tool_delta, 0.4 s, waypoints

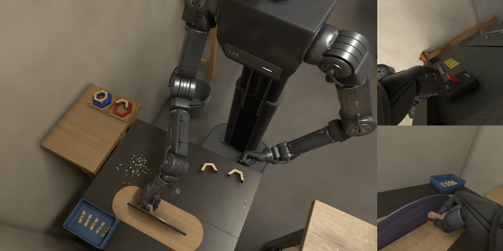R -153 950 192, 2 86 -50, -99 -5 -12, 0, tips 12 31 104, 14 47 105, 5 38 53, -9 36 47, -19 35 43. L 195 1058 377, -66 26 -70, 72 0 -69, 0, tips 28 -65 79, 24 -92 102, 4 -33 53, -8 -31 49, -19 -31 46. Base. Camera 1878, -2 87 49, 100 2 0

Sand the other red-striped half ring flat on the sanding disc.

R500500502500500500500t501512496i502487496m500500501r500500500l500500500 L500500500500500500500t500499500i500500500m500500500r500499500l501501500 B500500500
